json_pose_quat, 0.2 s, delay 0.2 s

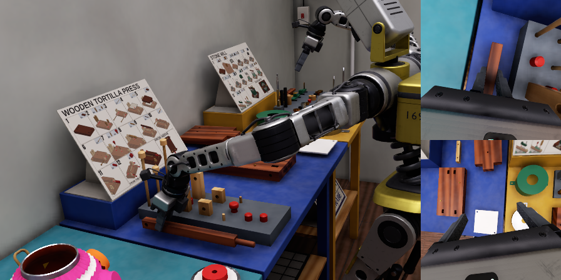R 498 -246 325, 41 24 -88, 50 -86 -1, 110. L 417 580 39, 41 11 -91, 26 -97 0, 22. Base. Camera -461 1233 643, 67 -67 -33, -72 -69 -9
{"right": {"position": [0.498, -0.246, 0.325], "rotation": [0.066, -0.937, -0.252, -0.234], "gripper": 0.110}, "left": {"position": [0.417, 0.580, 0.039], "rotation": [0.028, -0.968, -0.127, -0.214], "gripper": 0.022}, "base": [0.000, 0.000, 0.000]}

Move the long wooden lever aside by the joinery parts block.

{"left": {"position": [0.416, 0.580, 0.028], "rotation": [0.028, -0.968, -0.128, -0.212], "gripper": 0.000}}
